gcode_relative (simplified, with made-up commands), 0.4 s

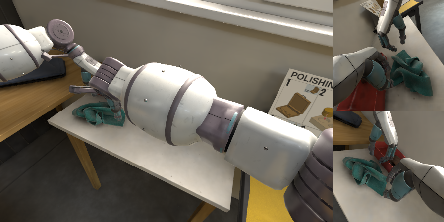R 698 150 70, 2 0 -100, 90 44 1, 30, tips 21 33 153, 30 83 155, 6 83 154. L 752 291 68, 0 -1 -100, -32 95 -1, 35, tips 21 -31 154, 30 -87 155, 6 -85 155. Base. Camera 335 -158 514, 70 23 -68, 40 -91 11

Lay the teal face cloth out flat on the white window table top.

T1 G91 G1 X-0.6 Y7.4 Z-34.7 A-0.2 B0.1 C0.5 S30.3
T2 G91 G1 X0.8 Y-2.0 Z-33.2 A-0.1 B0.1 C-0.5 S27.4
T2 M100 (thumb) 0.1 1.7 -0.7
T2 M100 (index) 0.9 2.5 -0.7
T2 M100 (middle) 0.0 1.2 -0.7
